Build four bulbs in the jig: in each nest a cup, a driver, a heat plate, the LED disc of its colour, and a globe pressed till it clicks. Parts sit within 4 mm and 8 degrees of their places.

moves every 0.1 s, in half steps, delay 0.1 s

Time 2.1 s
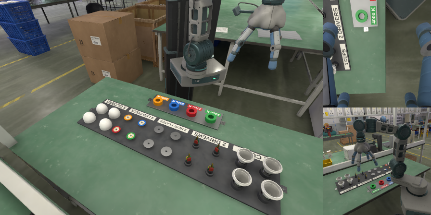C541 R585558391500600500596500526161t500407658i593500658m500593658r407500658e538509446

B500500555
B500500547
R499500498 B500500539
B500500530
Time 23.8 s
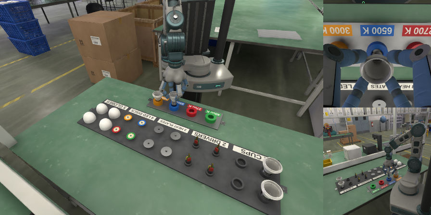C541 R511617410500600500528500404051t500464657i535500657m500534657r465500657e509509469

R501508502
R501510502
R500510500
R500510500e508504494
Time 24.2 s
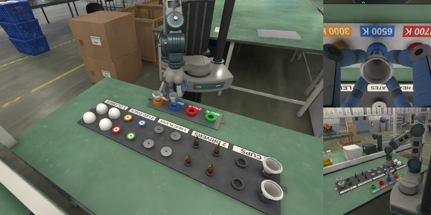C541 R511618411500600500528500404051t500464657i535500657m500534657r465500657e509509468

R500510500e509506496
R502510503
R500510497
R499512498
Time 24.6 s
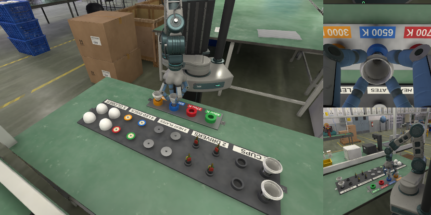C541 R511620411500600500528500404051t500464657i535500657m500533657r465500657e510510466

R501510502
R500510500
R500510500
hold
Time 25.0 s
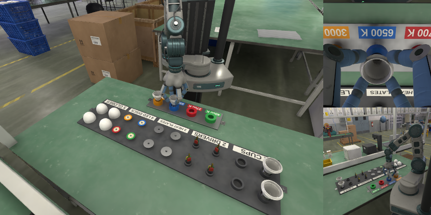C541 R511623410500600500528500404051t500464657i535500657m500533657r465500657e510510464

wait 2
R500500500t500504499i493499498m500493498r507499498
R500502500t500499500i499500500m500499500r499500500
Rt500498500i502500500m500502500r498500500
R500498500t500496500i504500500m500504500r496500500
R500494500t500490500i511500500m500512500r490500500
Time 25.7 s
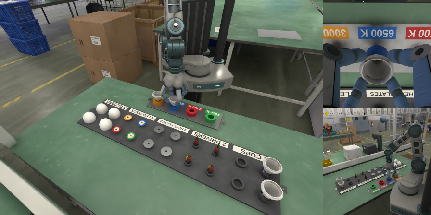C541 R511624411500600500528500404055t500462657i537500657m500536657r463500657e510510464

R500486500t500489500i512500500m500513500r489500500
R502474499t500493500i508500500m500509500
R505464494i504500500
R522456472
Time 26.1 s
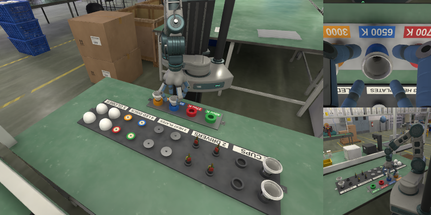C541 R511619410500600500528500404077t500452657i548500657m500548657r452500657e510509468

R541456448
R558464426
R570476415
R573484410
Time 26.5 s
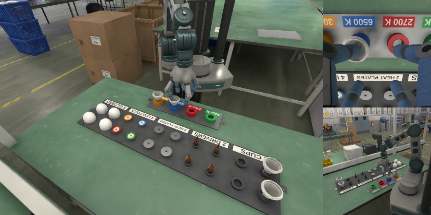C541 R522611396500600500528500404078t500452657i548500657m500548657r452500657e511510458

R573488410
R573490410
R573492410
R572496409
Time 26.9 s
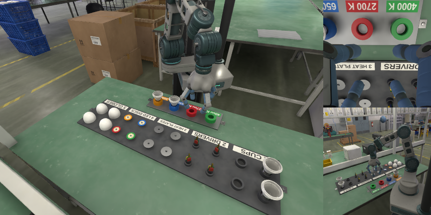C541 R538608377500600501528501404078t500452657i548500657m500548657r452500657e517513438

R573496410e539526418
R573496410e542532421
R572498411
R572500411
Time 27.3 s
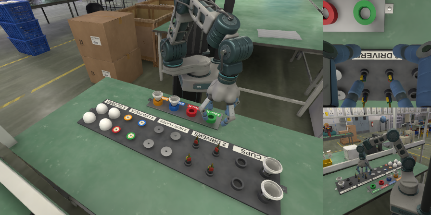C541 R552608360500600501528501404078t500452657i548500657m500548657r452500657e524517424

R573502410
R573502410
R573504410
R573508410
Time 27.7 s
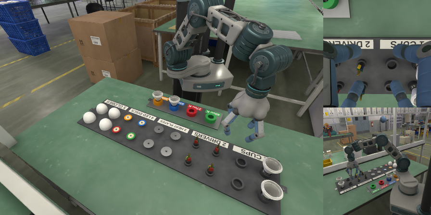C541 R567608341500600501528501404078t500452657i548500657m500548657r452500657e535525406

R573512410
R570520413
R563528420e562560428
R545536443e544552451
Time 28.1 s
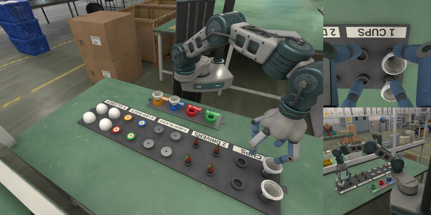C541 R583611322500600501528501404078t500452657i548500657m500548657r452500657e549535387

R525538470
R509524489
R502508496
hold
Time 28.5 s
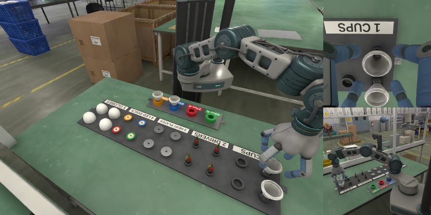C541 R588617316500600500528500404078t500452657i548500657m500548657r452500657e556543380

hold
hold
hold
R498514501t500504500i495500500m500496500r504500500
R497526500
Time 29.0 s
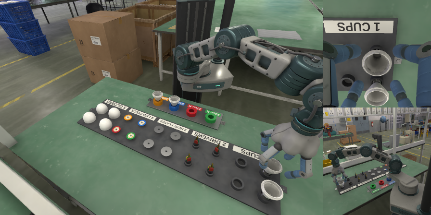C541 R588617316500600500528500404077t500452657i548500657m500548657r452500657e555543380

R499528498t500504500m500495500
R500522500t500504500i495500500m500496500r504500500
R501514502t500504500m500496500r504500500
R500504500t500504500i496500500m500496500
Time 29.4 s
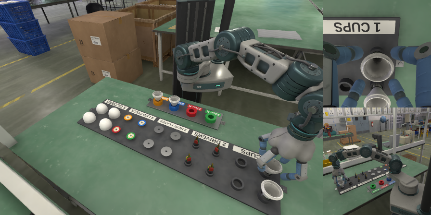C541 R587623316500600500528500404067t500457657i542500657m500543657r456500657e556545379

R500500500t500504500i496500500m500496500r504500500
Rt500504500i496500500m500496500
Ri496500500m500496500r504500500
Rt500504500i496500500m500496500
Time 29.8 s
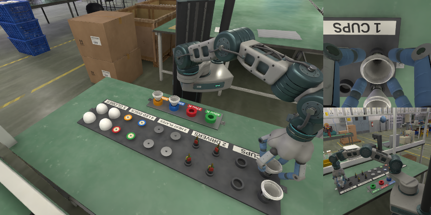C541 R587623316500600500528500404058t500462657i538500657m500538657r460500657e556545379

Ri496500500m500496500r504500500
Rt500498500i501500500m500501500
Rt500501500i496500499m500496499
Rt500506498i490500497m500490497r508500498
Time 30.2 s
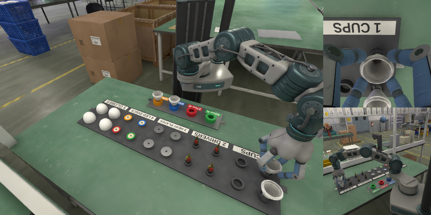C541 R587623316500600500528500404056t500462657i537500658m500537658r463500657e556545379

Rt500510497i484500495m500484495r514500496
Rt500510497i485500495r515500495
R500496500
R500484500
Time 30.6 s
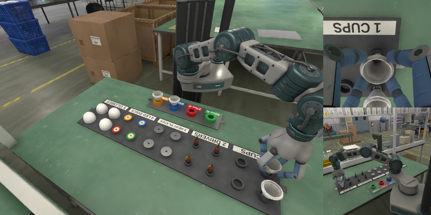C541 R587623316500600500528500404051t500465657i534500657m500535657r464500657e556545379

R498468501
R493454510
R485448523
R468456548
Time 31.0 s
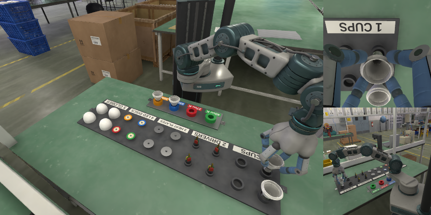C541 R586616317500600500528500404051t500465657i534500657m500535657r464500657e555542381

R451470572
R440482588e437454577
R439488593
R439492593
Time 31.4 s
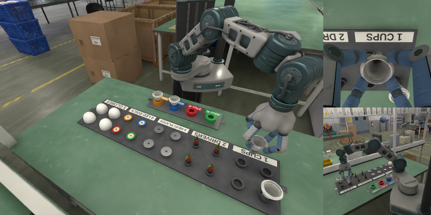C541 R576610333500600499528499404051t500465657i534500657m500535657r464500657e545532394

R439494593
R437498594
R437498594
R437498594
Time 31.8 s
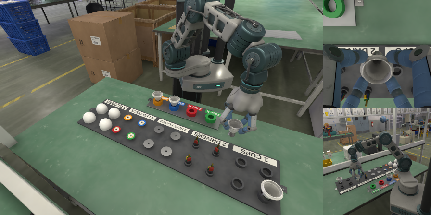C541 R563609353500600499528499404051t500465657i534500657m500535657r464500657e533522412

R439500593
R439502593
R439502593
R437504594
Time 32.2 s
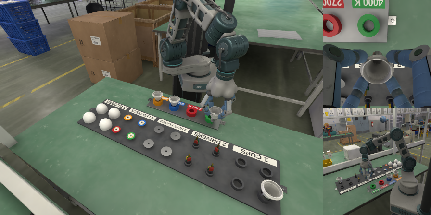C541 R550609373500600499528499404051t500465657i534500657m500535657r464500657e523515431

R439508593
R441514589
R447520580e481494573
R462528557
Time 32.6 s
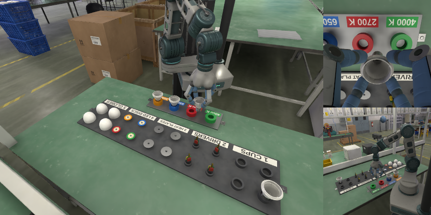C541 R537612392500600499528499404051t500465657i534500657m500535657r464500657e515510449

R479532532
R491522509
Rt500508498m499486495
hold
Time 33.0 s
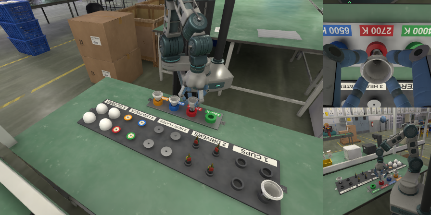C541 R533617398500600500528500404051t500465657i534500657m500535657r464500657e514510455

hold
hold
R500504500
R500508503
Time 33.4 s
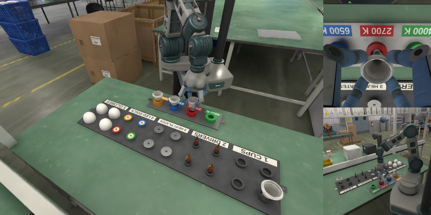C541 R533617398500600500528500404051t500465657i534500657m500535657r464500657e514511455

R500510503
R500510500m499486495
R502512499m499486495
R500512500m499486495
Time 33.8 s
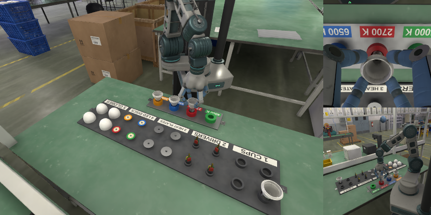C541 R533619399500600500528500404051t500465657i534500657m500535657r464500657e514511453

R500510500m499486495
R500510500m499486495
R500510500m499486495
R500510500m499486495
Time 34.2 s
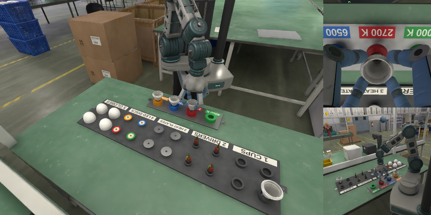C541 R533621399500600500528500404051t500465657i534500657m500535657r464500657e515511452

R500510500m498486495
R500510500m498486495
Rm498486495
R500502500m498486495
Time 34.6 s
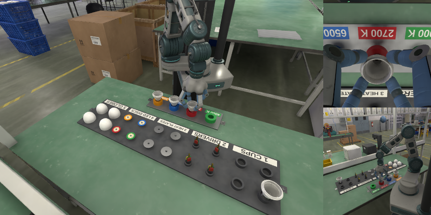C541 R533623399500600500528500404051t500465657i534500657m500534657r464500657e515512451

Rm498486495
Rm498486495
Rt500506498i489500496m499490496r510500496
R500502500t500502499i496500499m500496499r503500499
Rt500499500i501500500m500501500r499500500
Rt500497500i503500500m500503500r497500500
R500500500t500495500i505500500m500505500r495500500
R500494500t500487500i514500500m500513500r488500500
R500486500t500490500i511500500m500511500r490500500
R500476500m500507500
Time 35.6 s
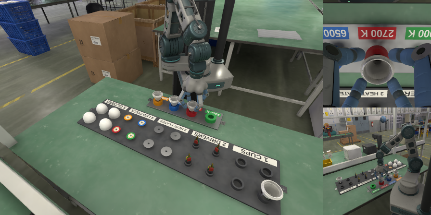C541 R533623399500600500528500404065t500458657i541500657m500541657r458500657e515512451

R501468494r498500500
R511460475
R521456450
R533464427
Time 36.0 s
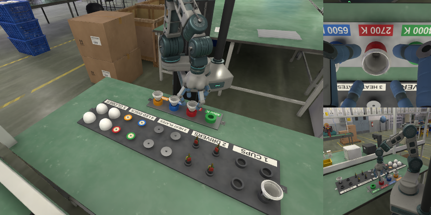C541 R534615395500600500528500404078t500451657i548500657m500548657r452500657e514511451

R539476410
R541486404
R542492401
R542494401
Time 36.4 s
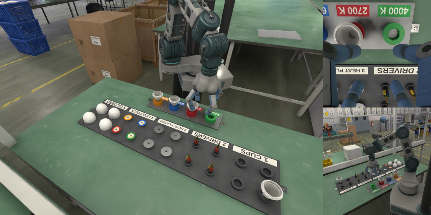C541 R541611379500600500528500404078t500451657i548500657m500548657r452500657e518513439

R543496402e534534417
R543498402
R541500404
R542502401
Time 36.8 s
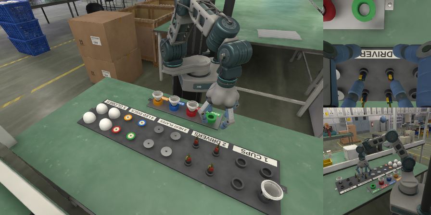C541 R550609358500600501528501404078t500451657i548500657m500548657r452500657e525519420

R543502402
R543502402
R542502401
R542504401
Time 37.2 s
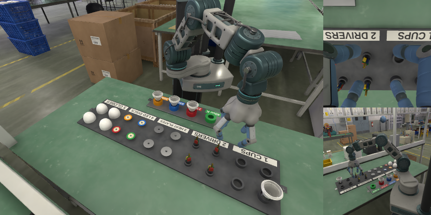C541 R559610337500600501528501404078t500451657i548500657m500548657r452500657e533527401

R543506402e548556419
R543508402
R541510404
R541516406
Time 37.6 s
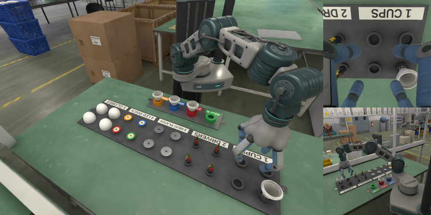C541 R568611316500600501528501404078t500451657i548500657m500548657r452500657e544539383

R538522413
R528526436
R516526461
R506516481
